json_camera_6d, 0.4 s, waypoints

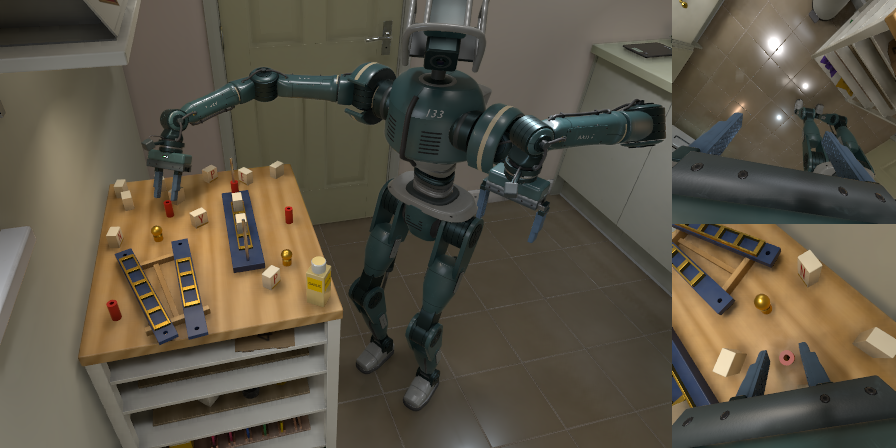R -477 -81 1393, -15 98 11, -97 -17 20, 41. L 363 -1 1058, -2 79 61, -73 -42 53, 110. Base. Camera 1845, 2 -79 -61
{"right": {"position": [-0.477, -0.081, 1.393], "rotation": [-0.211, 0.077, -0.974, -0.966, -0.169, 0.196], "gripper": 0.041}, "left": {"position": [0.363, -0.001, 1.058], "rotation": [-0.680, 0.435, -0.590, -0.733, -0.425, 0.531], "gripper": 0.110}, "base": [0.000, 0.000, 0.000]}

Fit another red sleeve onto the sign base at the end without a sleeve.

{"right": {"position": [-0.478, -0.064, 1.407], "rotation": [-0.199, 0.079, -0.977, -0.968, -0.171, 0.184], "gripper": 0.034}, "left": {"position": [0.363, -0.001, 1.058], "rotation": [-0.680, 0.435, -0.590, -0.733, -0.425, 0.532], "gripper": 0.110}, "base": [0.000, 0.000, 0.000]}
